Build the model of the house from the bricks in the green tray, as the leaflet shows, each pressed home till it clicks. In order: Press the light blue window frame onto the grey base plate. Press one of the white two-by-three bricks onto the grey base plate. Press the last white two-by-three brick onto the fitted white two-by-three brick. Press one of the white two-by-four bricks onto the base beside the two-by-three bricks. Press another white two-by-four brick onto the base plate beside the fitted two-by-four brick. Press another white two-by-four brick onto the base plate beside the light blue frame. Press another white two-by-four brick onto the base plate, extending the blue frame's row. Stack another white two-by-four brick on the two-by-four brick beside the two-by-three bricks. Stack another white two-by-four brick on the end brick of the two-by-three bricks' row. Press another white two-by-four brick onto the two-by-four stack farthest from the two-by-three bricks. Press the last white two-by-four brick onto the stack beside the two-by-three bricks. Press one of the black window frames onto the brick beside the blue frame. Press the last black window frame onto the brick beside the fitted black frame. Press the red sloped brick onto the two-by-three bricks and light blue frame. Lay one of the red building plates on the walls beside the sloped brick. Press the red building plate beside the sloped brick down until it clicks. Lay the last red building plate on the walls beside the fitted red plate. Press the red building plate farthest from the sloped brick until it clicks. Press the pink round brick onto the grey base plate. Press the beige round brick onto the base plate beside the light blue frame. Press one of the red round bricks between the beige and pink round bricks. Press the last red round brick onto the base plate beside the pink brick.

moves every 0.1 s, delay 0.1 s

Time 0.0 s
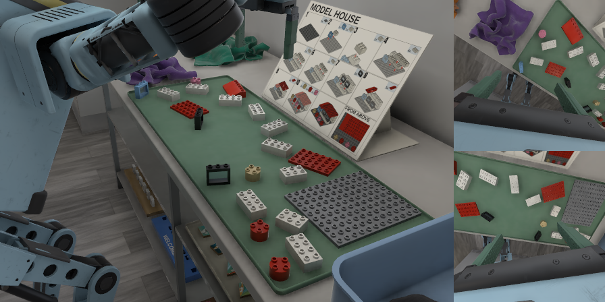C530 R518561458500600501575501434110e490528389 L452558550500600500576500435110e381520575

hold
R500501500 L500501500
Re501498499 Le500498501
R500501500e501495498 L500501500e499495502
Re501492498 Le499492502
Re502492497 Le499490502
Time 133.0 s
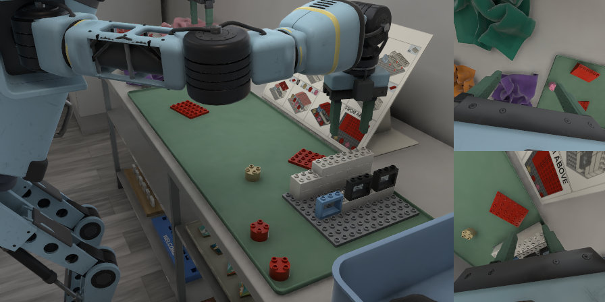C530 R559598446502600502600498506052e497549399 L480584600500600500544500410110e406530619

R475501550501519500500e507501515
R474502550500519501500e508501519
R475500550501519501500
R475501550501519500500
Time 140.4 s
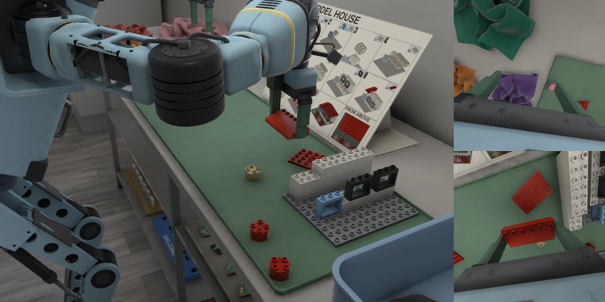C530 R532597443501600502539501408095e487550382 L480584600500600500544500410110e406530619

R513499447499498500500e480500479
R512502449499498500500e482498482
R511506454
R509510463500499500500
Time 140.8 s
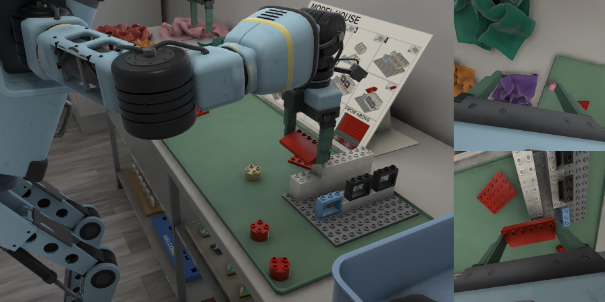C530 R538598417500600502543502410095e476549371 L480585600500600500544500410110e406530619

R506515474500498500500
R503516484
R502512493
R501507498
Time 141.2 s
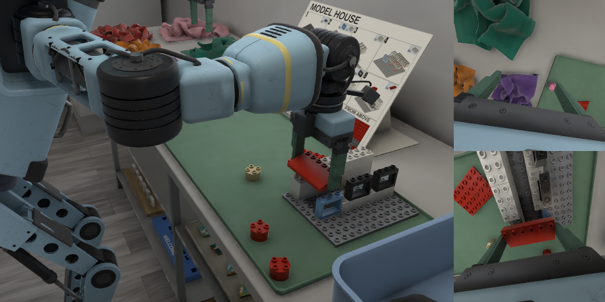C530 R540603410500600502544502410095e474550369 L480584600500600500544500410110e406530619

R500503500
hold
hold
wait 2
R503503501
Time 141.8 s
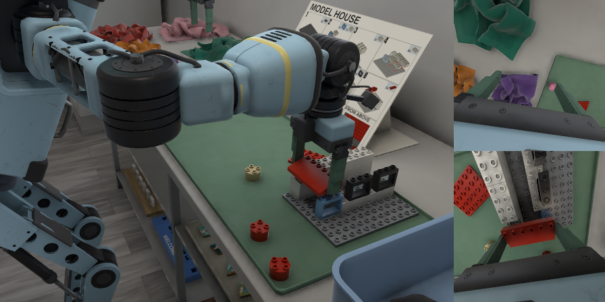C530 R540605409500600502544502410095e474550369 L480584600500600500544500410110e406530619

R506506501
R505507501
R502506501
R501504502
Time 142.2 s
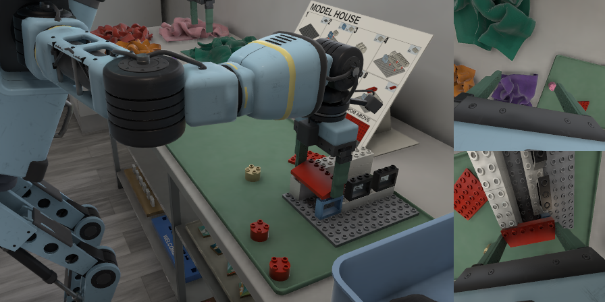C530 R542607410500600502544502410095e475551370 L480584600500600500544500410110e406530619

R500502502
R501501500
R501502499
R501505499499500500500
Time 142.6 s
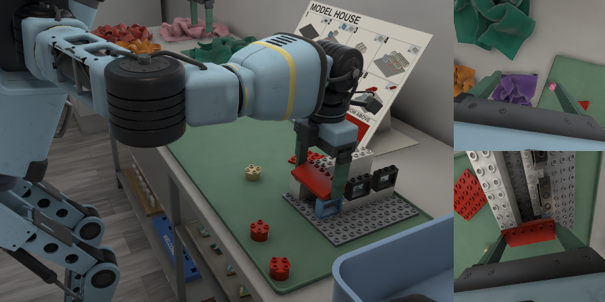C530 R542607410500600502544502410095e476551370 L480584600500600500544500410110e406530619

R500510500
R499515500499500499500
R499518500
R499516500
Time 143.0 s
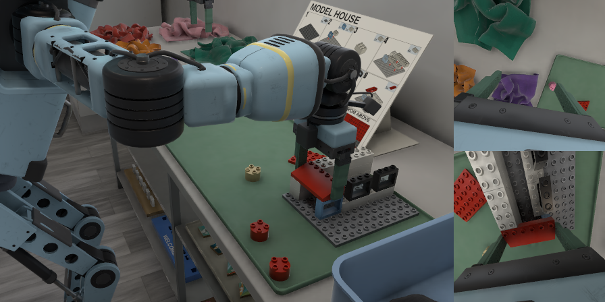C530 R542608410502600502544501410095e475551370 L479584600500600500544500410110e406530619

R499515500
R499509500
R500503500499500502500
R500502500
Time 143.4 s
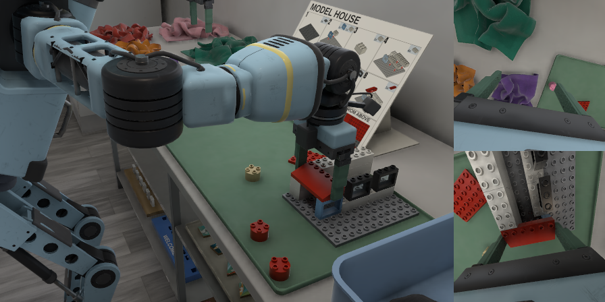C530 R542608410502600502544501410095e475551370 L479585600500600500544500410110e406530619

hold
R500501500500500501500
hold
R500501500500500501515
hold
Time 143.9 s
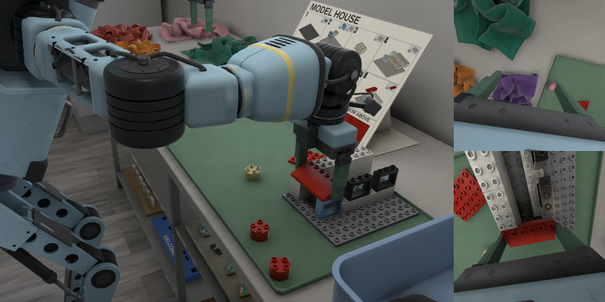C530 R542608410501600501544501410095e475551370 L480584600500600500544500410110e406530619

R500499500
R499494500
R499488501
R496480506
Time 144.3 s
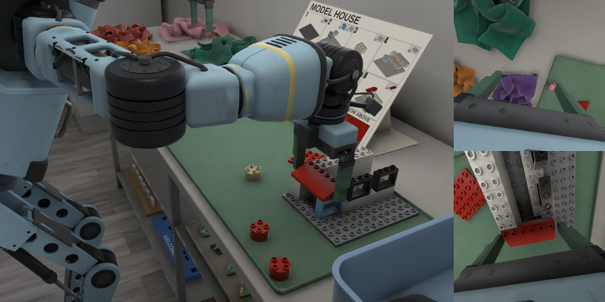C530 R542607410500600501544501410110e475551370 L480584600500600500544500410110e406530619

R492475514500499500500
R484481527500498500500
R476490539500497500500
R473497544500497500500e507497506
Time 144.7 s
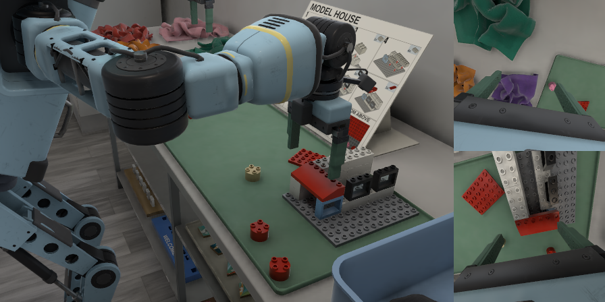C530 R536598419501600501546501411110e476550371 L480584600500600500544500410110e406530619

R472500545500497500500
R472501545501497500500
R472502545501497501500
R472501545500497501500
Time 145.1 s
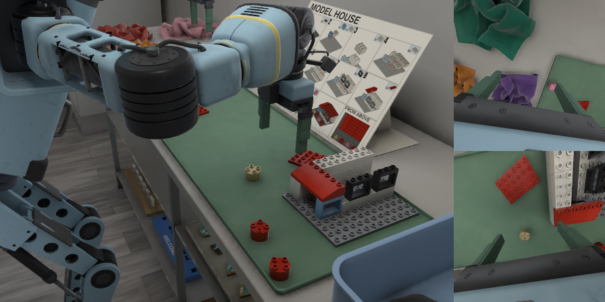C530 R526598436501600501549501413110e479550374 L480584600500600500544500410110e406530619

R472501545500497500500e518499519
R472501545501497500500
R472500545501497500500
R472501545500497500500
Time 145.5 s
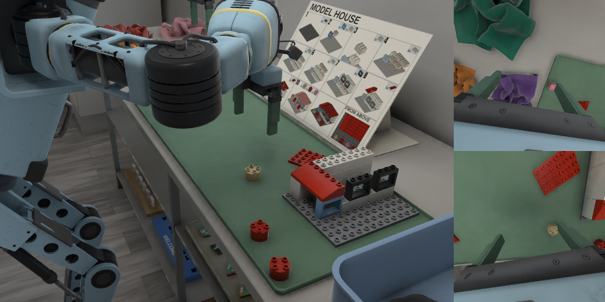C530 R512598458501600501554501416110e490550386 L480584600500600500544500410110e406530619

R472502545500496500500
R472501545501496500500e520500537
R472501544501497500500e519499542
R472501544500497500500e518500545
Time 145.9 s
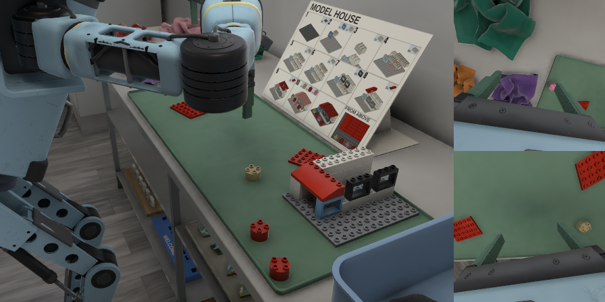C530 R501599475501600501558501418110e497551398 L480584600500600500544500410110e406530619

R472501545500497501500e515501549
R472500545501497501500e512500548
R472502544501497500500e509501549
R472504544500497500500e506503551
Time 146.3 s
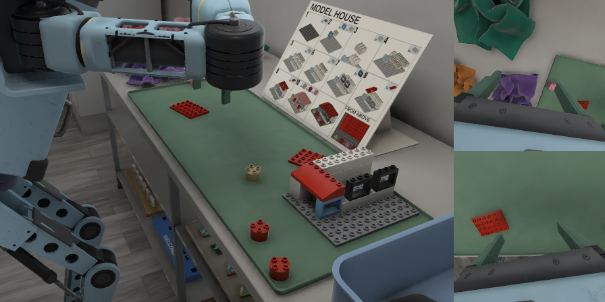C530 R488599497500600501562501421110e505551424 L480585600500600500544500410110e406530619

R474506543501497500500e501503551
R476514536501497500500
R481520529
R489523518500499500500
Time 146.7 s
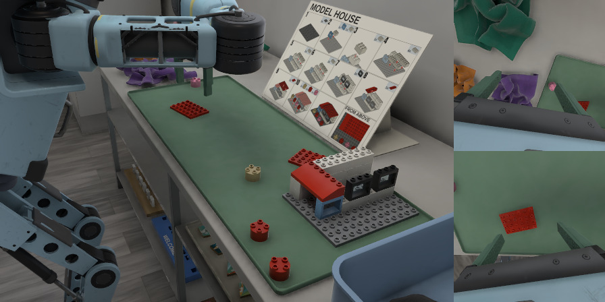C530 R477604514501600501565501424110e505554443 L480584600500600500544500410110e406530619

R494522510500499500500
R498516504
R499510500
R500504500
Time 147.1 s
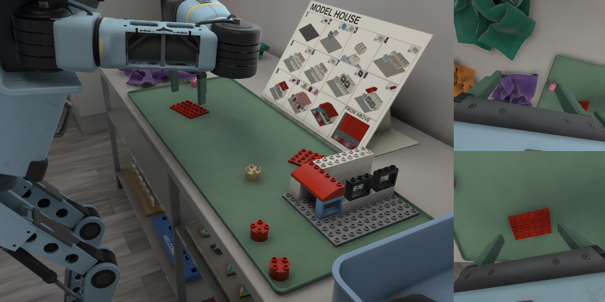C530 R475612518501600501565500424110e504558447 L480584600500600500544500410110e406530619

hold
hold
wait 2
R501504499
R502509499
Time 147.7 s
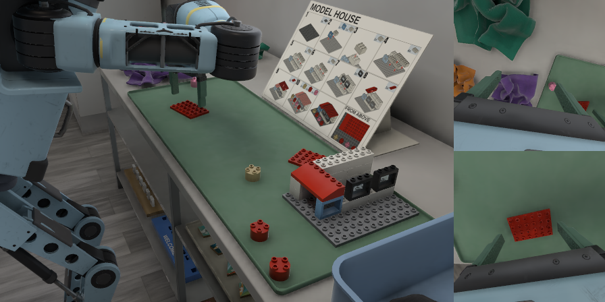C530 R475613518501600501565501424110e504559446 L480584600500600500544500410110e406530619

R502513499
R501515500500501500500
R501513500
R500510500
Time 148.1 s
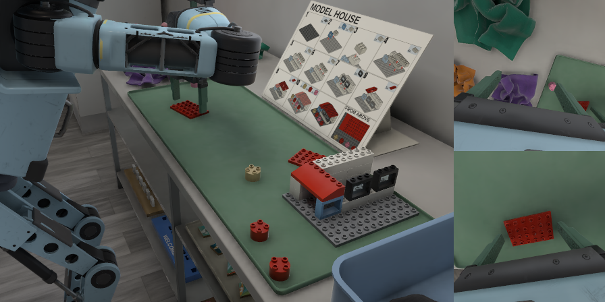C530 R475618518501600501565501424110e503562446 L480584600500600500544500410110e406530619

R500505500
R500502500
hold
hold
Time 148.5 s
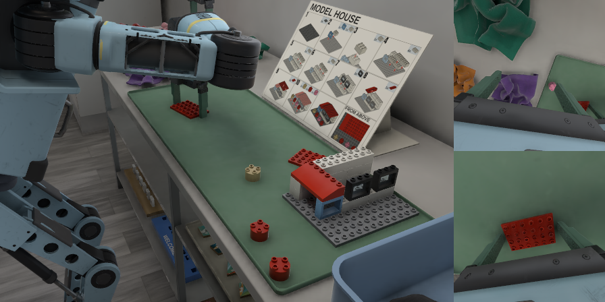C530 R476620518501600501565501424110e503563446 L480584600500600500544500410110e406530619

R500500500500500500460
R500500500500500500460
R500500500500500500460
R500500500500500500490
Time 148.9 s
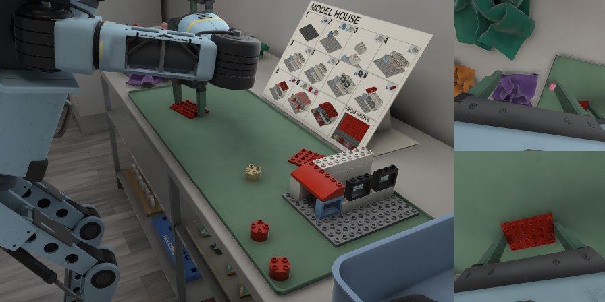C530 R475620518501600501565500424095e503563446 L480584600500600500544500410110e406530619

R500500500500500500490
R500500500500500500490
R500497500
R500492500e501492500
R501481499
R503470497
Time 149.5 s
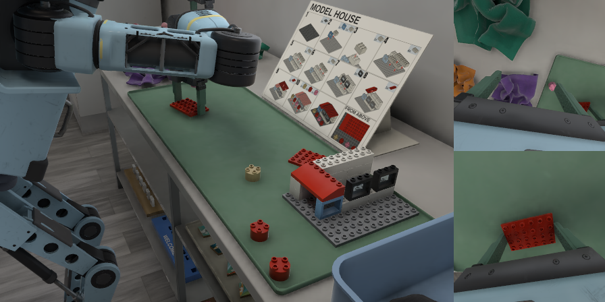C530 R476616518501600501565500424095e504560446 L480584600500600500544500410110e406530619

R509463489
R517462479500501500500
R524470470500503500500
R529482463500503501500
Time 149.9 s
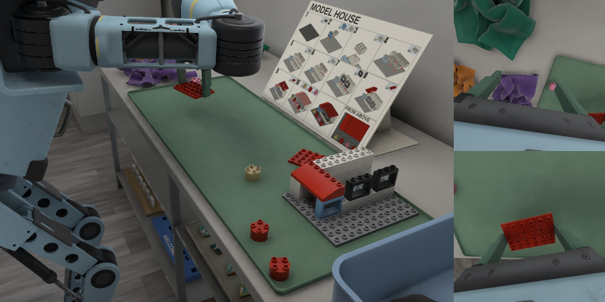C530 R481602511501600502564501423095e505554440 L480584600500600500544500410110e406530619

R532492459499503501500e498493451
R533496458499503500500
R533497458500503500500
R533498458500503500500
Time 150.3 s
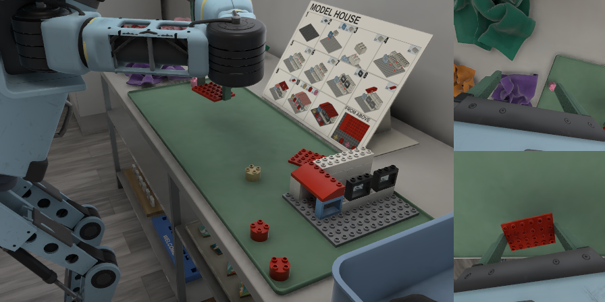C530 R496598491500600502560502420095e503551414 L480584600500600500544500410110e406530619

R533499458499503500500
R534499458499503499500
R533498458499503499500e484496463
R533498458499503500500e484495467
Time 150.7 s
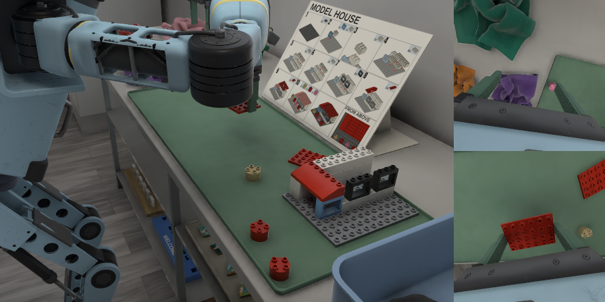C530 R510598473500600502556501417095e496550397 L480584600500600500544500410110e406530619

R533498458500503500500
R533499458500503500500
R533498458499503500500
R532498458499503500500
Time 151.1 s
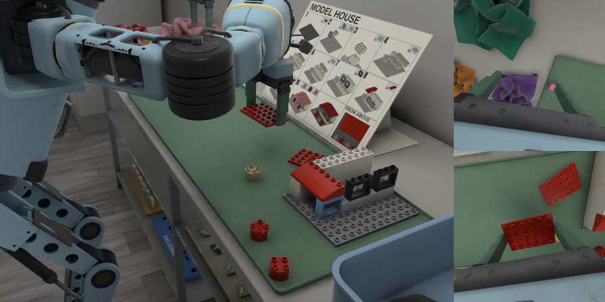C530 R525597454500600502553501415095e490550386 L480584600500600500544500410110e406530619

R533498458500503500500
R533498458500503500500
R533498458499503499500e493497492
R533498458499503499500e496494495
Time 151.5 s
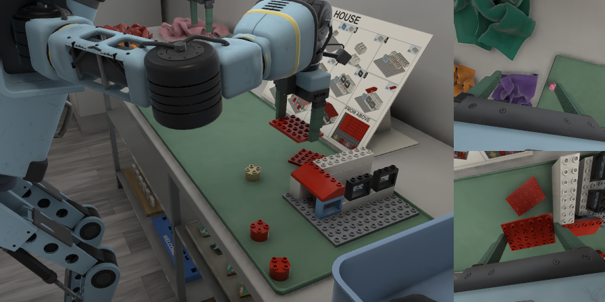C530 R537596438500600502549502413095e486550381 L480584600500600500544500410110e406530619

R531500460500503500500
R528503464500503500500
R523504471
R517508478499502499500
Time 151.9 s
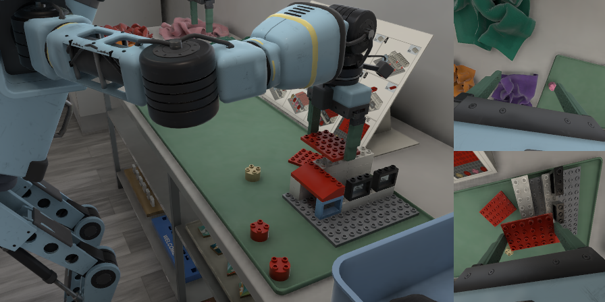C530 R551597420500600502545502411095e485549380 L480584600500600500544500410110e406530619

R511510485
R506509493
R502506498500500500500
hold
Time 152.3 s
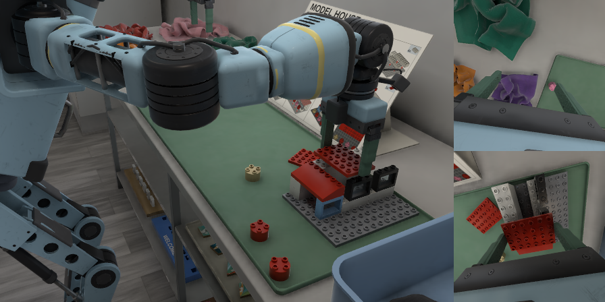C530 R554600416501600501544501410095e486550380 L480584600500600500544500410110e406530619

hold
R500500500
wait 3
R500503501
R500507501500500499500
R500508500
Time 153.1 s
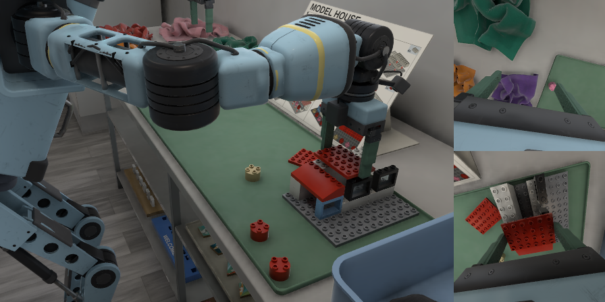C530 R554601416501600502544501410095e486550381 L480584600500600500544500410110e406530619

R500506500
R500503501
R500502502
R499502500500500500500
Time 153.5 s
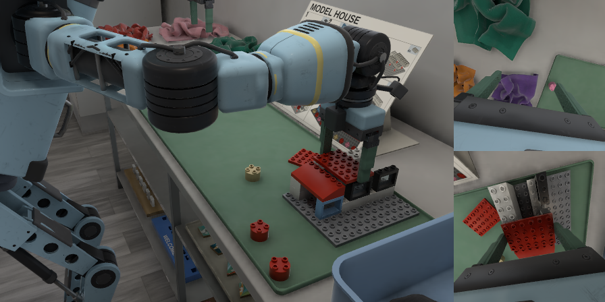C530 R554603416502600502544501410095e485551380 L480584600500600500544500410110e406530619

R500502498
R500506499
R500510500499500499500
R500514500498500499500
R500517500497500500500
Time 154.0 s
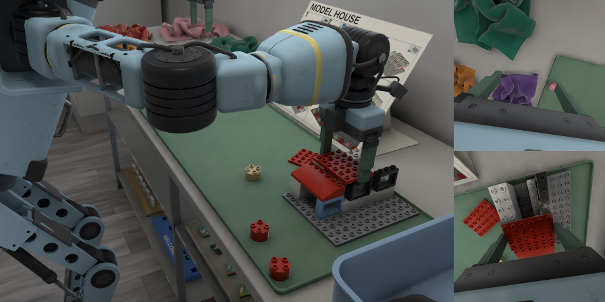C530 R554603416503600502544501410095e485551380 L479584600500600500544500410110e406530619

R500517500
R500515500
R500510500499500501500
R500504500501500502500
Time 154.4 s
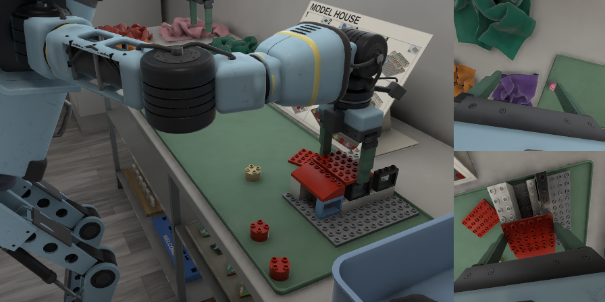C530 R554604416503600501544500410095e485552380 L479584600500600500544500410110e406530619

R500503500
hold
hold
hold
R500502500500500501510
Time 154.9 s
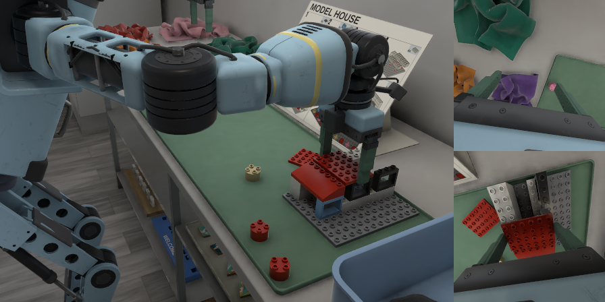C530 R554604416502600502544500410095e485552380 L479584600500600500544500410110e406530619

R500500500500500501507
R500495501
R500489501
R500488500
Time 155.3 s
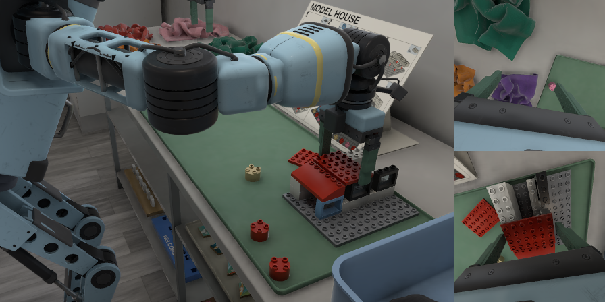C530 R554603416502600502544501410102e485551380 L480584600500600500544500410110e406530619

R501491500
R501495500
hold
hold
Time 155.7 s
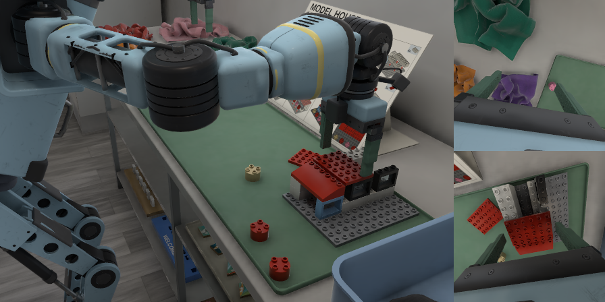C530 R555599416501600502544501410102e486551380 L480584600500600500544500410110e406530619

hold
R499501500500500501468
R499502500
R500503500
R500504500499500500500
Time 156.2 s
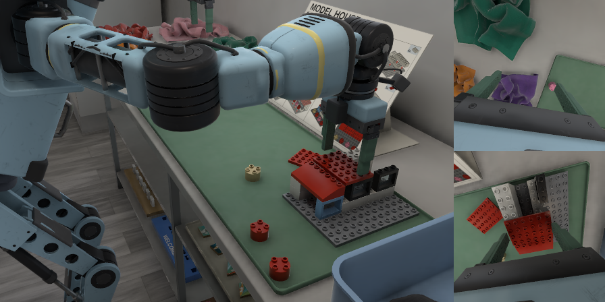C530 R554600416501600502544501410081e486551381 L480584600500600500544500410110e406530619

R500507500498500499500
R500509500497500499500
R500510500
R500513499
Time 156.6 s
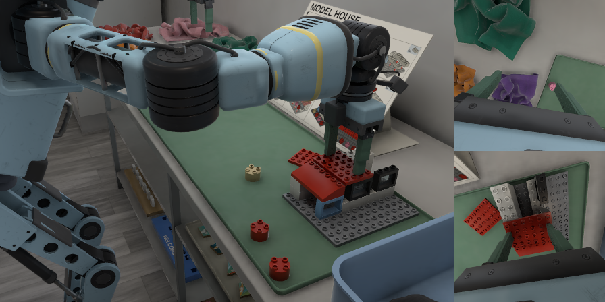C530 R554601416502600499544499410069e486551381 L479584600500600500544500410110e406530619

R500514499
hold
R500513499499500501500
R500512499501500501500
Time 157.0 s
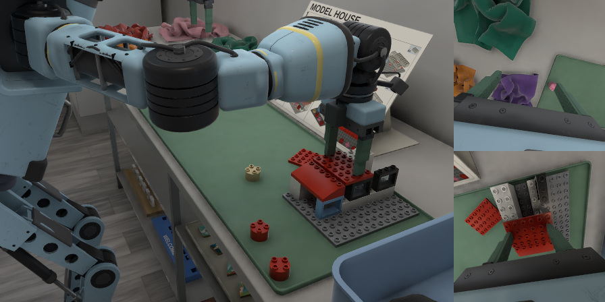C530 R554601416501600501544501410069e486551381 L479584600500600500544500410110e406530619

R500507499
R500501499
R500500499
hold
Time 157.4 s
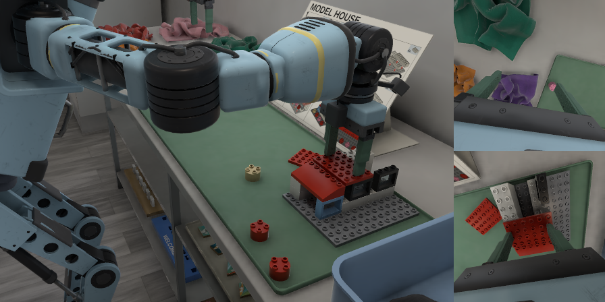C530 R554601416500600502544501410069e486551381 L480584600500600500544500410110e406530619

hold
R500500500
R500500500500500500540
R500499500
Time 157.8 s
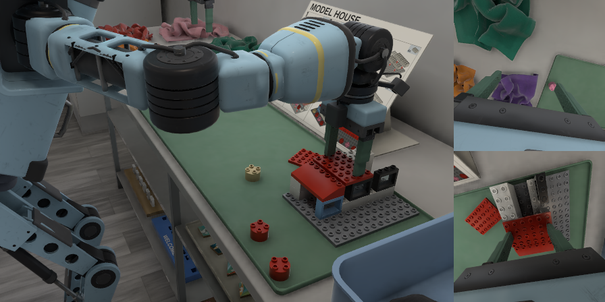C530 R554601416500600502544501410079e486551381 L480584600500600500544500410110e406530619

R500498500
R500495502500499500500e501495501
R500492505500498500500
R498488516500493500500
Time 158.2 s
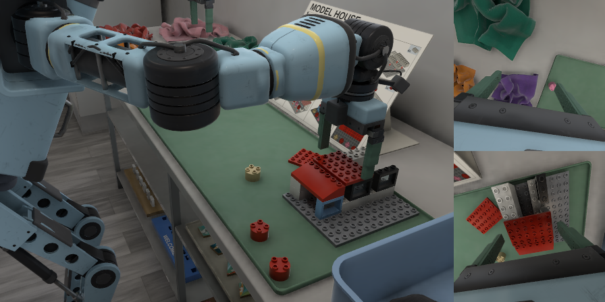C530 R554599417501600502545501411110e486550381 L480584600500600500544500410110e406530619

R495487528500488500500
R493489539500484500500
R492494545500481500500
R492499544500481500500
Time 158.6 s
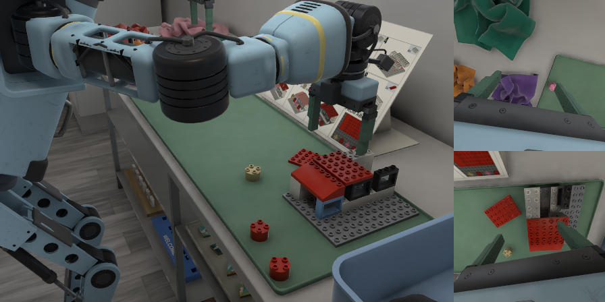C530 R552595432501600502564501423110e490549386 L480584600500600500544500410110e406530619

R493503537500484500500
R495507529500488500500e508499513
R496509521500491500500
R498509511500495500500
